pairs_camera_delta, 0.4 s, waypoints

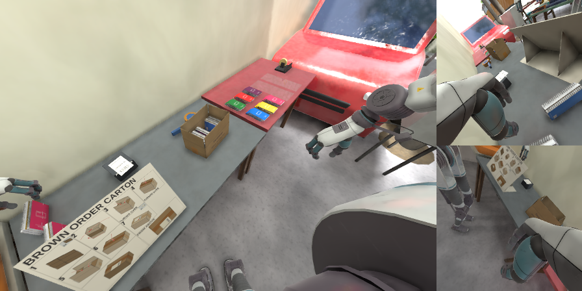R 437 36 607, 25 61 76, -96 6 27, 37, tips 21 29 153, 29 86 154, 6 86 154. L -761 213 574, 0 62 79, -81 46 -37, 49, tips 21 -23 153, 30 -93 154, 6 -93 155. Base. Head -14 52. Camera 770, 0 -62 -78

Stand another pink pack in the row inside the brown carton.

R: position x=+0 y=+0 z=+0 grip=-1 thumb thumb_x=+0 thumb_y=+0 thumb_z=+0 index index_x=+0 index_y=+0 index_z=+0 middle middle_x=+0 middle_y=+0 middle_z=+0 | L: position x=-58 y=+32 z=-20 rotation rx=-0.4 ry=+0.9 rz=+1.7 grip=+1 thumb thumb_x=+0 thumb_y=+0 thumb_z=+0 index index_x=+0 index_y=+1 index_z=+0 middle middle_x=+0 middle_y=+1 middle_z=+0 | base forward=+0 left=+0 turn_left=+0.0 | head pan=-0.1 tilt=+0.0
